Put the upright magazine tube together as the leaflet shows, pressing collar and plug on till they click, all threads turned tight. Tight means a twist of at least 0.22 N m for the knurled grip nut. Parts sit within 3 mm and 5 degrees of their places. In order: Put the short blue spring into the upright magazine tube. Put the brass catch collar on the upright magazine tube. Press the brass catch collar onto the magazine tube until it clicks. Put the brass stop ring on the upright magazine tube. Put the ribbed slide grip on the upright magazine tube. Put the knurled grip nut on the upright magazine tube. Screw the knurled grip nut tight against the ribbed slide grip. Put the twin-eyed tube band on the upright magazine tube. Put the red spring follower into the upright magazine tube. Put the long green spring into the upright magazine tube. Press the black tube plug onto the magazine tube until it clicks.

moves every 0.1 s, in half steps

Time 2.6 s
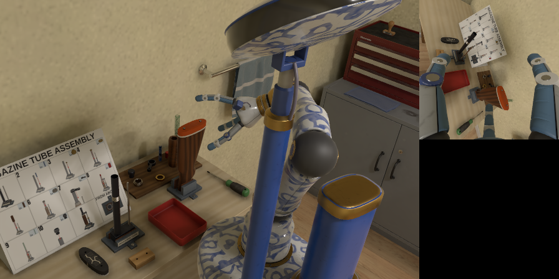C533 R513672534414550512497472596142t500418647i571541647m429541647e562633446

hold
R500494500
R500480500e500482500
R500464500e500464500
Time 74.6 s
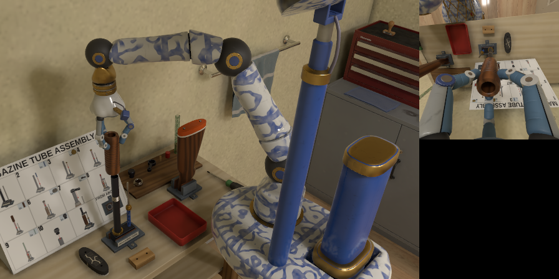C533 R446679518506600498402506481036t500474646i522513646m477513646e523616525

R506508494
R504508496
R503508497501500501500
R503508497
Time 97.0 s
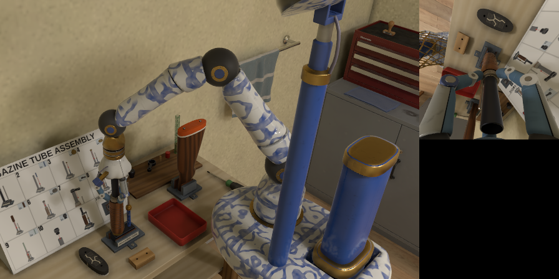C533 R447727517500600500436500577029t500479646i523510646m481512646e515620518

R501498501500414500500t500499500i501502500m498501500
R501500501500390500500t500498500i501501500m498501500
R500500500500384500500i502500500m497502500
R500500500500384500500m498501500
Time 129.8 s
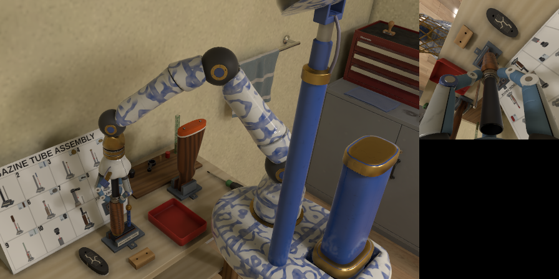C533 R447727517500600500415500553032t500478646i524512646m481512647e515620520

R501500501500386500500t500498500i502501500m497502500
R500500500500384500500t500497499i503501499m497502499
R500500500500386500500t500499500i499502500m500499500
R500498500500414500500t500503500i495500500m504497500
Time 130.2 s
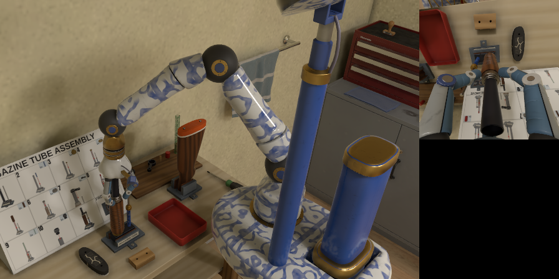C533 R447727518500600500403500475036t500476646i525513646m478513646e515621525

R500500500500458500500t500503501i496500501m503497501
R500500500500516500500t500503501i496498500m500500499
R501500499500572500500t500499500i499499500m503499499
R501500499500604500500t500505497i492495496m510494495
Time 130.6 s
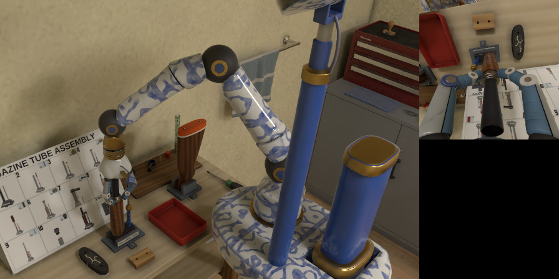C533 R447727517500600500401500488031t500478647i522512647m479513647e515621525

R500498500500612500500t500512494i483491491m519488491
R499498501500614500500t500519491i474487485m527484484
R501498501500614500500t500518491i473488485
R501498501501586501500t500518491
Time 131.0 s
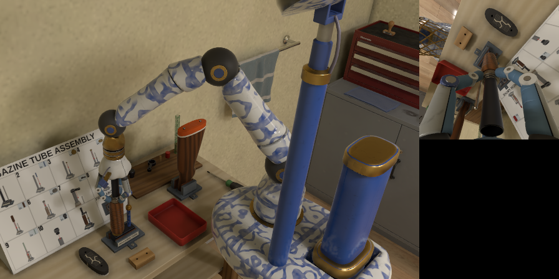C533 R447728517501600500429501571027t500480645i523507646m483512646e515620519

R500498503501542501500i472491486m524485485
Rt500515493i475495489m520486488
Rt500517492i473494487m522485486
Rt500518491i472493486m523484485
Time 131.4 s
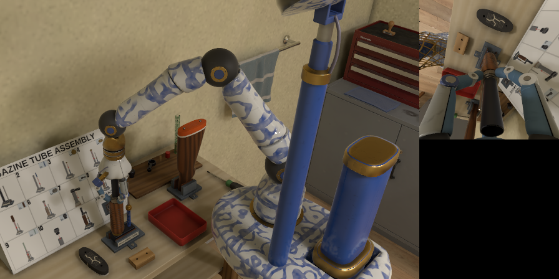C533 R447728517500600500437500578027t500480645i523508646m483511646e515620517

hold
R501500501500500500500
hold
hold
